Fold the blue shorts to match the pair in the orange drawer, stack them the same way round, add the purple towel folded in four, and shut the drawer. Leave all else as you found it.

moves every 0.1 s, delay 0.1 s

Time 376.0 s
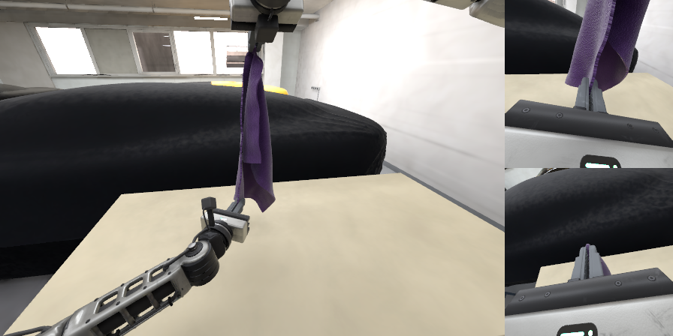C529 R500489368484542589598500517004e573489294 L491586356531507595595500469003e415590263 E488529

hold
hold
hold
hold
hold
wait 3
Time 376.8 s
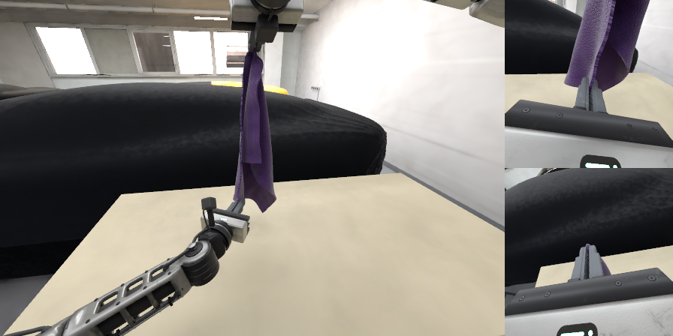C529 R500489368484542589598500517004e573489294 L491586356531507595595500469003e415590263 E488529

hold
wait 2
R503500499499499499500 L493498498498502501500
R506502498498498499500 L486495496496504502500
R509504496498496500500 L479492495494507503500e465471503
R512506495498494500500 L475491493492509504500
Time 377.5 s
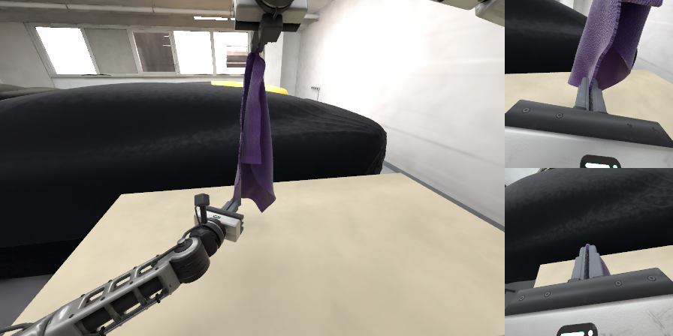C529 R502490368483544588598500520004e574489294 L487585355535512593594501465003e410587263 E488529

R514508493498494499500 L474490492490510505500
R514510491497494499500 L474490490490511505500
R514512491497493499500 L474489489490511505500
R515514490497493499500 L475488488490511505500
R515515489497493499500 L477488486490511506500
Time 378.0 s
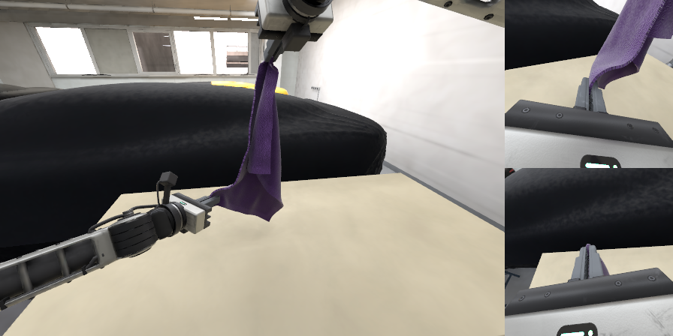C529 R510495364473548584595500531004e586494292 L473579350549531581585501448003e390563262 E488529

R515515488497493499500 L479488485490510506500
R514515488497494499500 L481489485491510506500
R513515488497494499500e518509492 L483489486492509507500e495441491
R512516488496494498500 L483489488493508507500e498451490
R512517488496494498500 L484489488494507507500
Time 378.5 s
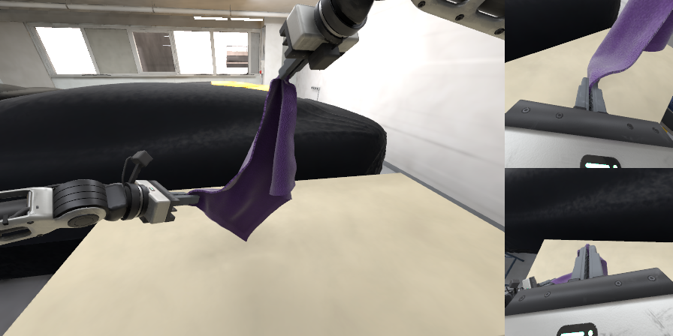C529 R517503357464553577591500542004e597501289 L462573342557549566575502434003e381533256 E488529

R513518488497495498500 L486490487494508507500
R514521486497494498500 L486489485493509508500
R515524484496493498500 L485487484493510508500
R514525483496493498500 L486487483492511508500
R513525484496493498500 L487487484492511508500
